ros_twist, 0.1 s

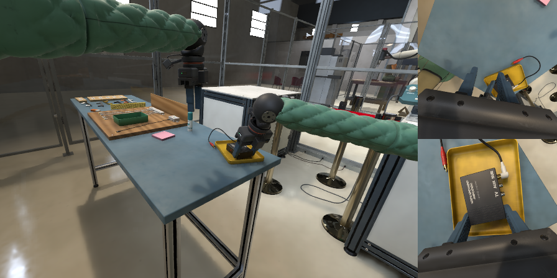R 702 -451 24, 41 -14 -90, -32 -95 0, 65. L 816 -304 189, -5 -3 -100, 43 -90 0, 40. Camera 315 66 323, 70 -61 -37, -64 -76 5

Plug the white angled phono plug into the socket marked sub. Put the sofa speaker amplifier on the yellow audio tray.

right_twist: {linear: {x: 0.004, y: 0.002, z: -0.004}, angular: {x: 0.04, y: 0.01, z: 0.00}}
right_gripper: {position: 0.082}
left_twist: {linear: {x: 0.000, y: 0.000, z: 0.000}, angular: {x: 0.00, y: 0.00, z: 0.00}}
left_gripper: {position: 0.040}
